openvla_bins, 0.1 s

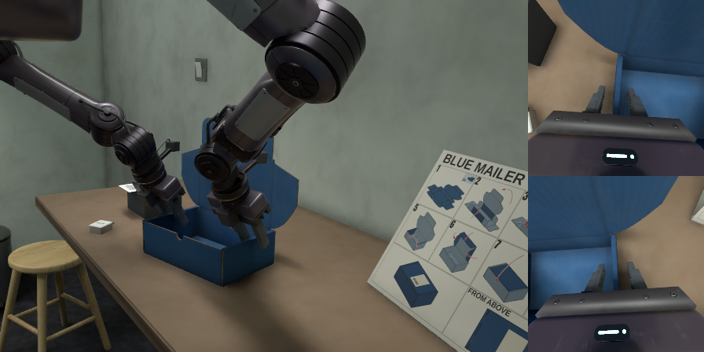R -21 125 997, 29 75 59, 78 17 -60, 40. L -203 97 1147, 29 75 59, 77 17 -61, 40. Base. Camera 427, 4 -97 -23

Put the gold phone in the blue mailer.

136 122 114 125 113 126 94 128 123 127 128 128 128 93 128 128 128
